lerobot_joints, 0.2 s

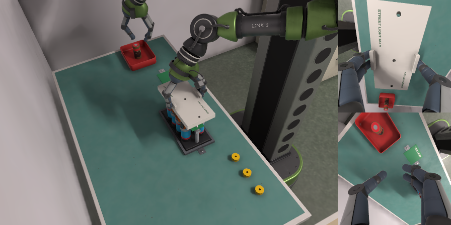R joints 7 -22 104 -22 -47 -145, 368 -287 901, 0 0 -100, -85 53 0, 34, tips 0 -26 145, 12 25 147, -12 25 147. L joints -41 -15 95 -34 -53 -123, 355 51 876, 0 1 -100, 100 4 0, 91, tips 0 53 145, 12 -55 147, -12 -55 147. Torso joints 829. Base. Camera 635 618 1557, -24 -60 -76, -90 43 -6
{"right_j1.pos": 6.9, "right_j2.pos": -21.9, "right_j3.pos": 103.9, "right_j4.pos": -22.2, "right_j5.pos": -47.0, "right_j6.pos": -144.7, "right_grip.pos": 27, "right_thumb_x.pos": 0.0, "right_thumb_y.pos": -25.8, "right_thumb_z.pos": 145.5, "right_index_x.pos": 11.5, "right_index_y.pos": 24.9, "right_index_z.pos": 147.0, "right_middle_x.pos": -11.5, "right_middle_y.pos": 25.2, "right_middle_z.pos": 146.9, "left_j1.pos": -40.7, "left_j2.pos": -15.3, "left_j3.pos": 94.6, "left_j4.pos": -33.9, "left_j5.pos": -53.0, "left_j6.pos": -122.7, "left_grip.pos": 72, "left_thumb_x.pos": 0.0, "left_thumb_y.pos": 53.0, "left_thumb_z.pos": 145.4, "left_index_x.pos": 11.5, "left_index_y.pos": -54.6, "left_index_z.pos": 146.8, "left_middle_x.pos": -11.5, "left_middle_y.pos": -54.6, "left_middle_z.pos": 146.7, "t1.pos": 828.9, "forward.pos": 0.0, "left.pos": 0.0, "turn_left.pos": 0.0}

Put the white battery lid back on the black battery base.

{"right_j1.pos": 6.9, "right_j2.pos": -21.9, "right_j3.pos": 103.9, "right_j4.pos": -22.2, "right_j5.pos": -47.0, "right_j6.pos": -144.7, "right_grip.pos": 27, "right_thumb_x.pos": 0.0, "right_thumb_y.pos": -26.1, "right_thumb_z.pos": 145.5, "right_index_x.pos": 11.5, "right_index_y.pos": 24.8, "right_index_z.pos": 147.1, "right_middle_x.pos": -11.5, "right_middle_y.pos": 25.2, "right_middle_z.pos": 147.0, "left_j1.pos": -44.0, "left_j2.pos": -14.4, "left_j3.pos": 91.8, "left_j4.pos": -34.7, "left_j5.pos": -51.8, "left_j6.pos": -120.3, "left_grip.pos": 60, "left_thumb_x.pos": 0.0, "left_thumb_y.pos": 36.0, "left_thumb_z.pos": 145.7, "left_index_x.pos": 11.5, "left_index_y.pos": -40.8, "left_index_z.pos": 147.1, "left_middle_x.pos": -11.5, "left_middle_y.pos": -39.7, "left_middle_z.pos": 147.0, "t1.pos": 828.9, "forward.pos": 0.1, "left.pos": -0.1, "turn_left.pos": 0.0}
